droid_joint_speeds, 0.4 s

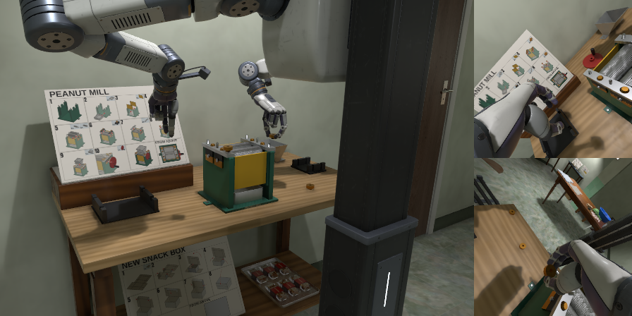R joints 71 29 -98 86 99 -100 -143, 430 -159 978, -1 4 -100, -93 -36 0, 20, tips 15 28 124, 24 64 125, 6 62 125, -10 43 56, -22 41 51. L joints 63 67 -93 129 30 -55 65, 444 214 1026, 0 0 -100, -96 27 0, 38, tips 15 -20 124, 24 -73 126, 7 -73 126, -10 -40 66, -21 -39 60. Torso joints 877. Base. Camera -586 644 1261, 81 -52 -28, -54 -84 1

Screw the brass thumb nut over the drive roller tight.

[0.30, -0.53, -0.22, -0.32, 0.03, -0.18, -0.60, 0.94, 0.000, 0.000, 0.000, 0.000, 0.000, 0.000, 0.000, 0.000, 0.000, 0.000, 0.000, 0.000, 0.000, 0.000, 0.000, -0.27, -0.76, 0.02, 0.20, -0.47, -1.23, 1.01, 0.61, 0.000, 0.000, 0.000, 0.000, 0.000, 0.000, 0.000, 0.000, 0.000, 0.000, 0.000, 0.000, 0.000, 0.000, 0.000, -0.003, 0.000, 0.000, 0.000]
